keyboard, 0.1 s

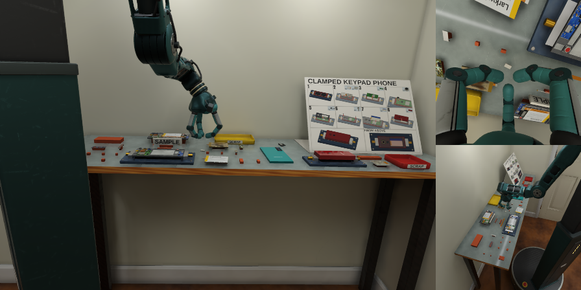R -46 245 940, 1 100 0, -98 1 21, 18, tips 0 -17 137, 15 9 137, -15 9 137. Base. Camera 296, 1 28 96, 100 -3 0

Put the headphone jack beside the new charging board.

> d1 f2 w1
